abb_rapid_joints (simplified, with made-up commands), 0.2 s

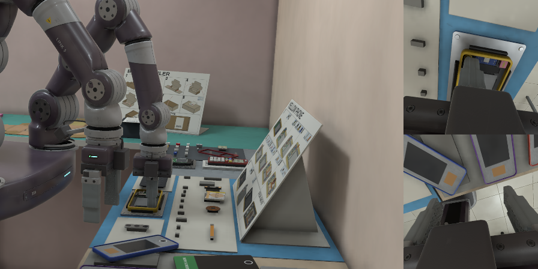R joints 7 7 9 125 0 39 -7, 353 -225 123, 0 0 -100, 0 -100 0, 94. L joints -12 33 -7 137 1 17 -69, 354 127 21, 0 0 -100, -99 -17 0, 0. Torso joints 665. Base. Camera 694 -1142 455, -17 97 -19, 98 18 5
T_ROB_R: MoveAbsJ [7.0,7.4,8.8,124.8,0.0,39.1,-7.0], v10, fine, tool0;
T_ROB_R: g_MoveTo 94.0;
T_ROB_L: MoveAbsJ [-11.7,33.3,-7.0,137.0,0.5,16.6,-69.3], v10, fine, tool0;
T_ROB_L: g_MoveTo 0.0;
Set_torso [664.9];
Set_base [0.0,0.0,0.0];

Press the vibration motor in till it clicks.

T_ROB_R: MoveAbsJ [7.0,7.4,8.7,124.7,0.0,39.3,-7.0], v10, fine, tool0;
T_ROB_L: MoveAbsJ [-11.9,33.3,-7.0,136.8,0.1,16.8,-68.7], v10, fine, tool0;
T_ROB_L: g_MoveTo 0.3;
Set_base [0.0,-0.1,0.0];
